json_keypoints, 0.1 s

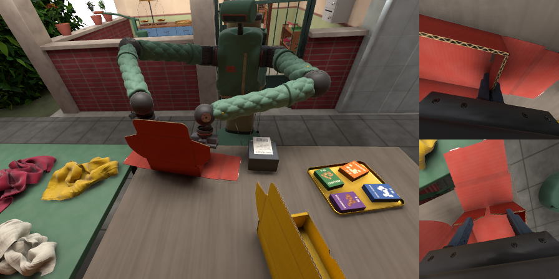R 902 -264 84, 0 0 -100, -100 -1 0, 74. L 904 -32 28, 30 0 -95, -1 100 0, 3. Base. Camera 1466 177 635, -74 -23 -63, -25 97 -6
{"right": {"points": [901.3, -264.0, 204.1, 948.6, -263.4, 84.3, 854.6, -264.5, 84.0]}, "left": {"points": [868.6, -32.0, 142.5, 904.3, -20.5, 27.9, 904.6, -43.1, 28.0]}, "base": [0.0, 0.0, 0.000]}

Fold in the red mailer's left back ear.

{"right": {"points": [902.7, -263.5, 189.7, 945.3, -262.8, 69.7, 860.3, -263.9, 69.6]}, "left": {"points": [870.0, -30.3, 140.6, 906.3, -11.7, 26.2, 906.8, -49.3, 26.4]}}
